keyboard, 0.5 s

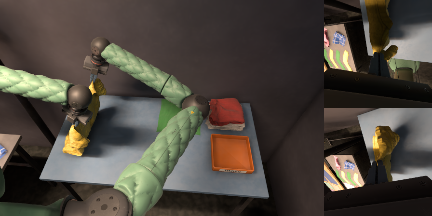R -361 808 851, -39 92 -3, 92 39 -3, 3. L -384 807 579, -38 92 10, 85 38 -37, 2. Base. Camera 1097, -1 77 63, 100 1 0

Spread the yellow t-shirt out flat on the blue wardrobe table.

R> d63 f58 s6 j3 z3 L> d63 f58 s6 j3 x2
